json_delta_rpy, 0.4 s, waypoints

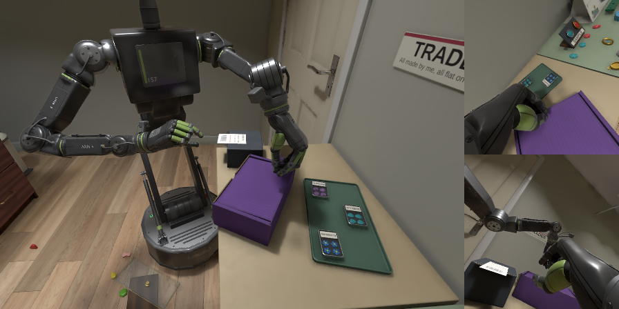R 405 2 129, 36 83 -41, 35 29 89, 12, tips 15 28 124, 15 66 125, 6 44 74, -10 40 66, -22 39 60. L 653 122 140, -2 -27 -96, -80 -57 18, 0, tips 15 -44 124, 21 -53 125, 4 -52 125, -13 -51 122, -27 -53 109. Base. Camera 981 -183 481, -73 39 -56, 47 88 0

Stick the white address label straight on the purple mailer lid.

{"right": {"position": {"x": -54.7, "y": 69.2, "z": -21.8}, "rotation": {"roll": 15.6, "pitch": -18.0, "yaw": 12.2}, "thumb": {"thumb_x": -0.3, "thumb_y": -0.3, "thumb_z": 0.1}, "index": {"index_x": 0.2, "index_y": 0.7, "index_z": 0.4}, "middle": {"middle_x": -0.1, "middle_y": -0.1, "middle_z": -0.2}, "ring": {"ring_x": 0.0, "ring_y": 0.2, "ring_z": 0.0}, "little": {"little_x": 0.2, "little_y": 0.0, "little_z": 0.1}}, "left": {"position": {"x": 0.2, "y": 0.2, "z": -0.1}, "thumb": {"thumb_x": 0.9, "thumb_y": -3.6, "thumb_z": -1.2}, "index": {"index_x": -0.5, "index_y": 3.0, "index_z": -1.1}, "middle": {"middle_x": 0.1, "middle_y": 0.7, "middle_z": -0.3}, "ring": {"ring_x": 0.0, "ring_y": -0.4, "ring_z": -0.1}, "little": {"little_x": 0.0, "little_y": 0.1, "little_z": 0.0}}, "base": {"forward": 0.0, "left": -0.1, "turn_left": 0.0}}
